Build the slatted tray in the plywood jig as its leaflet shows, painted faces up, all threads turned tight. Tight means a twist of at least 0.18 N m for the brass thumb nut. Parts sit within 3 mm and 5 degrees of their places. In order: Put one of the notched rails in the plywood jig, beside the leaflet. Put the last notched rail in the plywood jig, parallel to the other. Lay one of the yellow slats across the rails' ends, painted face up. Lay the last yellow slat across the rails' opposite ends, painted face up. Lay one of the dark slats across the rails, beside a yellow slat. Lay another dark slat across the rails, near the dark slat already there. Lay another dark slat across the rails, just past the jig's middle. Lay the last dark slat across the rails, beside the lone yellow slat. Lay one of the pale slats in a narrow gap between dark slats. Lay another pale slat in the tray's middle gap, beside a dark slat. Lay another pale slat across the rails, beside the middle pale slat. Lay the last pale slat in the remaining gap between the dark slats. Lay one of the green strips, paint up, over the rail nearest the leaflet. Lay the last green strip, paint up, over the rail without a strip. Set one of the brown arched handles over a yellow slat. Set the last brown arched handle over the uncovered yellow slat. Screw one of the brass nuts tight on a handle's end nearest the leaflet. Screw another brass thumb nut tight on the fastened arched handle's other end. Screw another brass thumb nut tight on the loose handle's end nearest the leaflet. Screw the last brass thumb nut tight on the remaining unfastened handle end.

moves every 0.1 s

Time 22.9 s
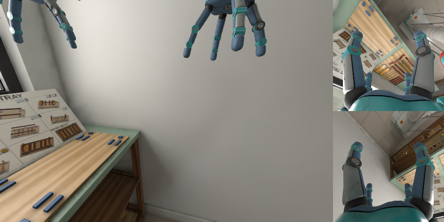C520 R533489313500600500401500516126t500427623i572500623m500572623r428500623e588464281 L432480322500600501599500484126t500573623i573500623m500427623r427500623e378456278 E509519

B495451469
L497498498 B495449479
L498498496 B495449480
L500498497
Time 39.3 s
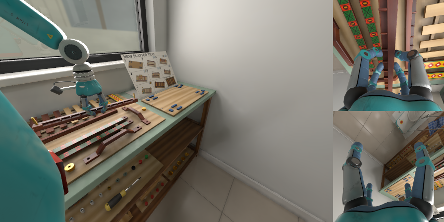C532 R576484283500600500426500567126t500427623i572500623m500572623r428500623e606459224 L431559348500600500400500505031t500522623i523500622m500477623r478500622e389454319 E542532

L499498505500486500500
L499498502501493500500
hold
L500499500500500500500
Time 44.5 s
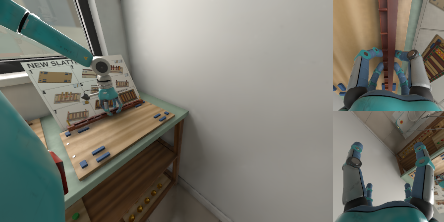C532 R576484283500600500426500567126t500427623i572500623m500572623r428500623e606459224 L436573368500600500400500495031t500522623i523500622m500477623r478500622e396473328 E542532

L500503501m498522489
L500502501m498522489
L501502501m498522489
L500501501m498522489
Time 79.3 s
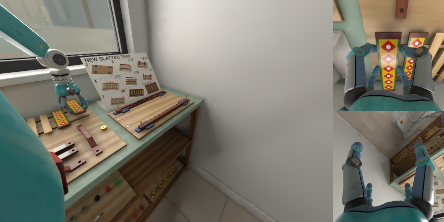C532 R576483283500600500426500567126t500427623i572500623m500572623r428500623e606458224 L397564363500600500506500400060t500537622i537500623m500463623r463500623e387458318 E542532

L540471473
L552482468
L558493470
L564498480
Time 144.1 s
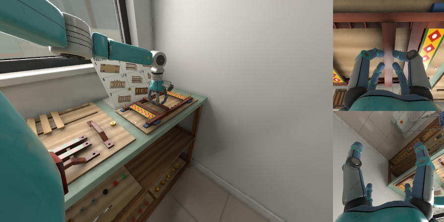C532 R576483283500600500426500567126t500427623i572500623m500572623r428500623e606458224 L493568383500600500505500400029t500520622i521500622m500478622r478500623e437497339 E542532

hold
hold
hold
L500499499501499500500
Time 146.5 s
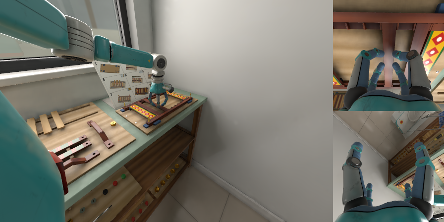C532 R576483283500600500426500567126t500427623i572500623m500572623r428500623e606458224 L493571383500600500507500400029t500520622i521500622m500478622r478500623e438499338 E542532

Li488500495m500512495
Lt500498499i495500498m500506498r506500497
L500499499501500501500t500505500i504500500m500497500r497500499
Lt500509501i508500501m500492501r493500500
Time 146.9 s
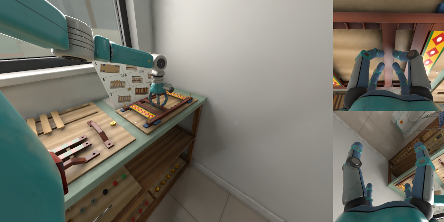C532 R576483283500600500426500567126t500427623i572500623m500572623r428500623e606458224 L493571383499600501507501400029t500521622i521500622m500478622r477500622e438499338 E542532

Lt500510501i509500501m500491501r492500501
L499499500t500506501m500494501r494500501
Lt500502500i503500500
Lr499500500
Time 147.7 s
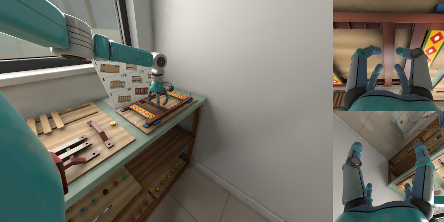C532 R576483283500600500426500567126t500427623i572500623m500572623r428500623e606458224 L493568383500600500507500400046t500530623i530500623m500470623r470500623e437498339 E542532

L486473502
L471477505
L460485508
L460492508499501500500
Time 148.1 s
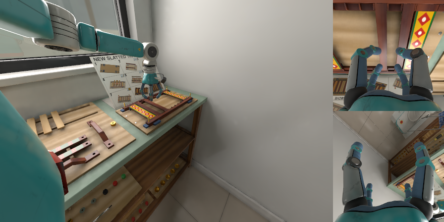C532 R576483283500600500426500567126t500427623i572500623m500572623r428500623e606458224 L482560385500600501507501400046t500530623i530500623m500470623r470500623e427492339 E542532

L468497506
L479499503
L488498502
L494498500
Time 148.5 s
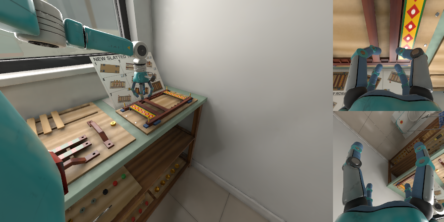C532 R576483283500600500426500567126t500427623i572500623m500572623r428500623e606458224 L472559387500600500506500400046t500530623i530500623m500470623r470500623e421490338 E542532

hold
hold
L500499500
B496500500
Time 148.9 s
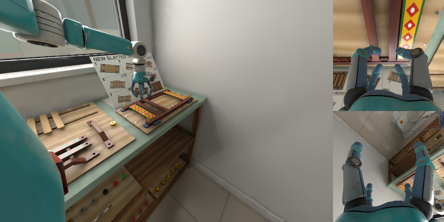C532 R576483283500600500426500567126t500427623i572500623m500572623r428500623e606458224 L472559387500600500506500400046t500530623i530500623m500470623r470500623e421490338 E542532

B488500500
B478500500
B469500500
B459500500
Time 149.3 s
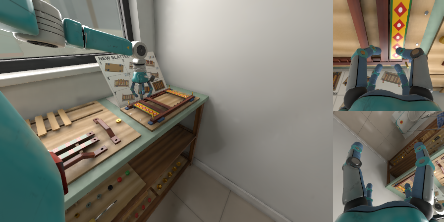C532 R576483283500600500426500567126t500427623i572500623m500572623r428500623e606458224 L472559387500600500506500400046t500530623i530500623m500470623r470500623e421490338 E542532

B451500500
B444500500
B438500500
B434500500
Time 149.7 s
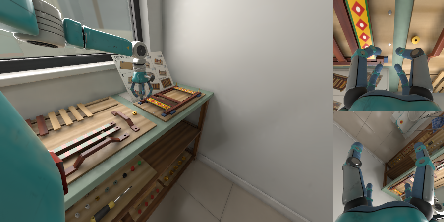C532 R576483283500600500426500567126t500427623i572500623m500572623r428500623e606458224 L472559387500600500506500400046t500530623i530500623m500470623r470500623e421490338 E542532

B432500500
B430500501
B431500501
B434500501
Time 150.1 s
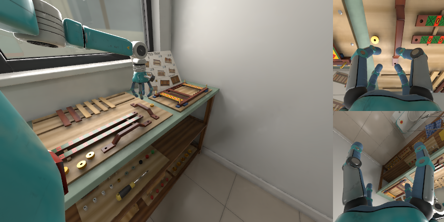C532 R576483283500600500426500567126t500427623i572500623m500572623r428500623e606458224 L472559387500600500506500400046t500530623i530500623m500470623r470500623e421490338 E542532

B437500501
B443500501
B450500501
B458500501
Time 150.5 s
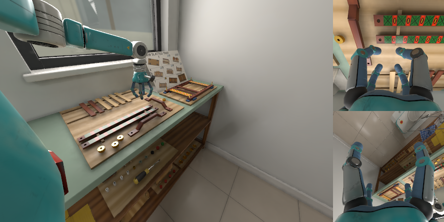C532 R576483283501600500426500567126t500427623i572500623m500572623r428500623e604458222 L472559388500600500506500400046t500530623i530500623m500470623r470500623e420490336 E542532

B467500501
B477500501
B487500501
hold
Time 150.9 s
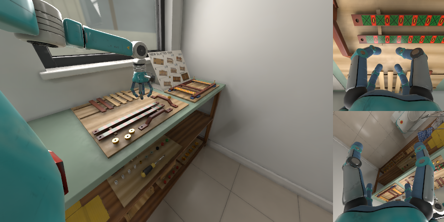C532 R576483283501600500426500567126t500427623i572500623m500572623r428500623e606458224 L472559388500600500506500400046t500530623i530500623m500470623r470500623e421490338 E542532

hold
hold
hold
hold
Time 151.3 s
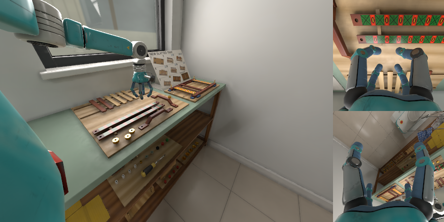C532 R576483283500600500426500567126t500427623i572500623m500572623r428500623e606458224 L472559387500600500506500400046t500530623i530500623m500470623r470500623e421490338 E542532

hold
hold
L494499499
L486498498
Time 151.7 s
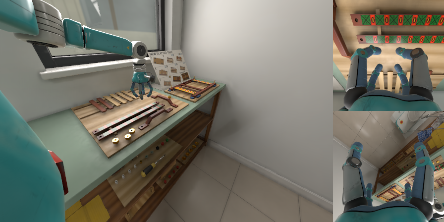C532 R576483283500600500426500567126t500427623i572500623m500572623r428500623e606458224 L471559387500600500506500400046t500530623i530500623m500470623r470500623e420490338 E542532

L474498498
L462499497
L449499497
L439498496
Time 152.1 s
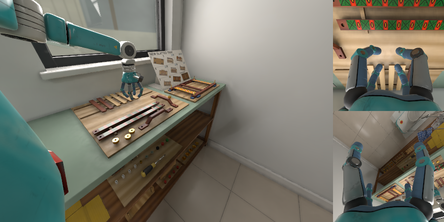C532 R576483283500600500426500567126t500427623i572500623m500572623r428500623e606458224 L456560387500600500506500400046t500530623i530500623m500470623r470500623e410486334 E542532

L433498495
L431498495
L433500495
L436503496
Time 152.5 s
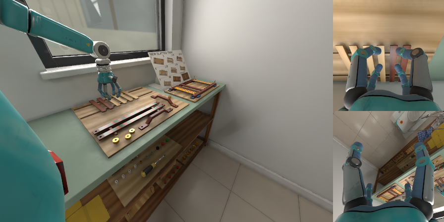C532 R576483283500600500426500567126t500427623i572500623m500572623r428500623e606458224 L427560385500600500506500400046t500530623i530500623m500470623r470500623e395477327 E542532

L447509497
L461513497
L479515498
L492513499
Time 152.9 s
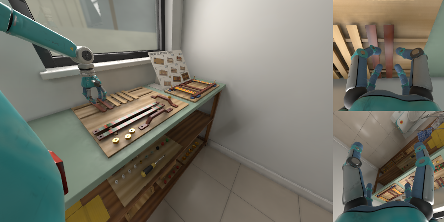C532 R576483283500600500426500567126t500427623i572500623m500572623r428500623e606458224 L410565385500600500506500400046t500530623i530500623m500470623r470500623e392476324 E542532

L498507499
hold
hold
hold
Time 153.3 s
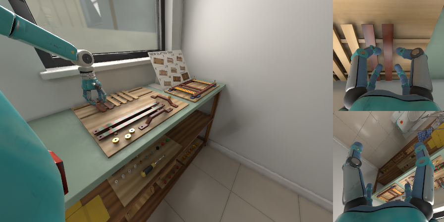C532 R576483283500600500426500567126t500427623i572500623m500572623r428500623e606458224 L410567384500600500506500400046t500530623i530500623m500470623r470500623e392478324 E542532

L500500500
L500502500
L499506501
L498509501500499500500
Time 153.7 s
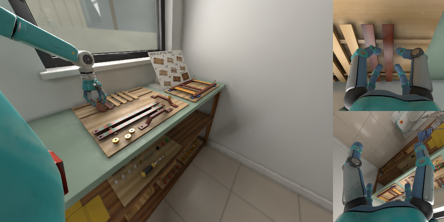C532 R576483283500600500426500567126t500427623i572500623m500572623r428500623e606458224 L410569385500600500506500400046t500530623i530500623m500470623r470500623e392479324 E542532

L498511501
L499510500
L500507500
L500504500
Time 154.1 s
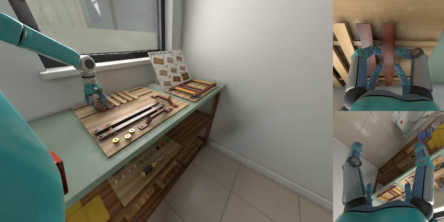C532 R576483283500600500426500567126t500427623i572500623m500572623r428500623e606458224 L409573385500600500506500400046t500530623i530500623m500470623r470500623e393483324 E542532

hold
hold
L499499499
hold
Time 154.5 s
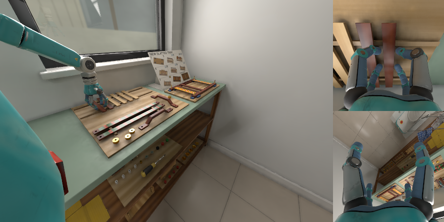C532 R576483283500600500426500567126t500427623i572500623m500572623r428500623e606458224 L409574385500600500507500400046t500530623i530500623m500470623r470500623e394484325 E542532

hold
hold
Lt500496500i496500500m500505500r505500500
hold
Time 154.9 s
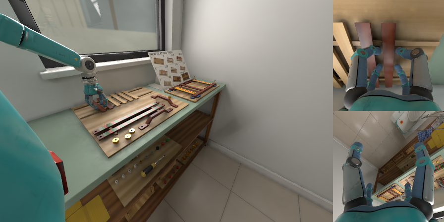C532 R576483283500600500426500567126t500427623i572500623m500572623r428500623e606458224 L409574385500600500507500400045t500529623i529500623m500471623r471500623e393484324 E542532

Lt500496500i496500500m500505500r505500500
Lt500496500i496500500m500505500r505500500
Lt500496500i496500500m500505500r505500500
Lt500496500i496500500m500501500r501500500
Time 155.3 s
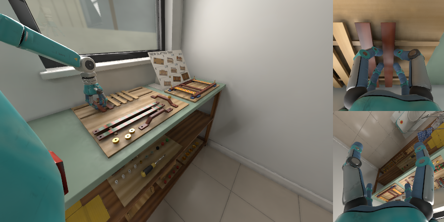C532 R576483283500600500426500567126t500427623i572500623m500572623r428500623e606458224 L409574385500600500507500400035t500524623i525500623m500476624r475500624e393484324 E542532

Lt500499499i498500499m500504498r504500498
Lt500495498i492500497m500510496r510500496
Lt500491496i487500494m500516493r515500493
Lt500492497i488500495m500513495r513500495
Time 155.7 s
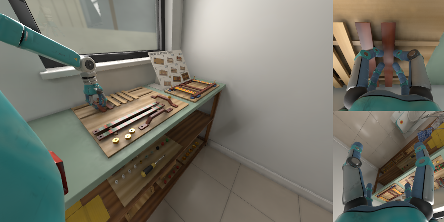C532 R576483283500600500426500567126t500427623i572500623m500572623r428500623e606458224 L409574385500600500507500400029t500521622i522500622m500478623r478500623e393483324 E542532

L500497499t500497499i494500498m500508497r509500497
L500491499i493500497m500510496r510500496
L503481500t500496498i492500497m500511496r511500496
L508469500t500494498i490500496m500512495r513500495
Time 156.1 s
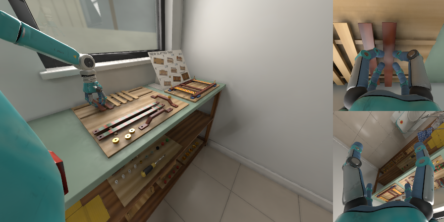C532 R576483283500600500426500567126t500427623i572500623m500572623r428500623e606458224 L410570385500600500507500400029t500521622i521500622m500479623r478500623e393481324 E542532

L524466498t500493497i489500495m500514494r514500494
L544470497
L559481495
L567490495
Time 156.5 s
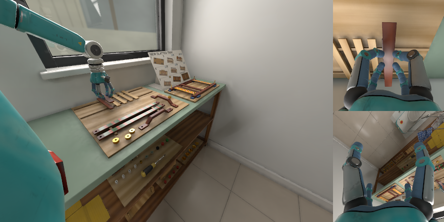C532 R576483283500600500426500567126t500427623i572500623m500572623r428500623e606458224 L427558384500600500506500400029t500521622i521500622m500479623r478500623e394475326 E542532

L569497494
L570499494500501500500
L569499494
L567499494
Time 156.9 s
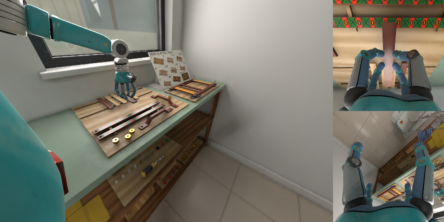C532 R576483283500600500426500567126t500427623i572500623m500572623r428500623e606458224 L456558381500600500506500400029t500521622i521500622m500479623r478500623e406484333 E542532

L561498495
L551499496
L537499497501501499500
L523499497
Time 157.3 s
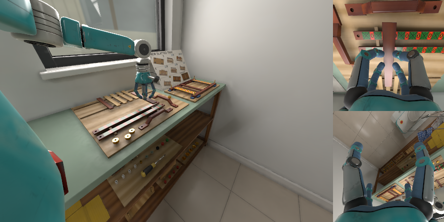C532 R576483283500600500426500567126t500427623i572500623m500572623r428500623e606458224 L479558379500600500505500400029t500521622i521500622m500479623r478500623e420490338 E542532

L511498498
L505498499
hold
L499499499
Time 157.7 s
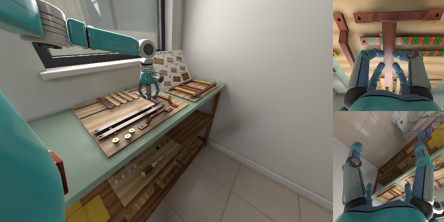C532 R576483283500600500426500567126t500427623i572500623m500572623r428500623e606458224 L482558379500600500505500400029t500521622i521500622m500479623r478500623e423491338 E542532

hold
B501500500
B507500500
B517500499
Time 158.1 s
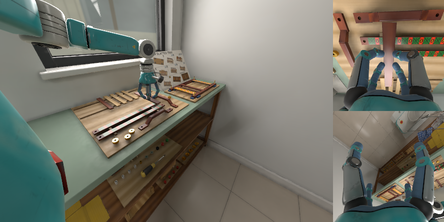C532 R576483283501600500426500567126t500427623i572500623m500572623r428500623e606458224 L482558379501600501505501400029t500521622i521500622m500479623r478500623e423491339 E542532

B526500499
B533500499
B541500499
B549500499
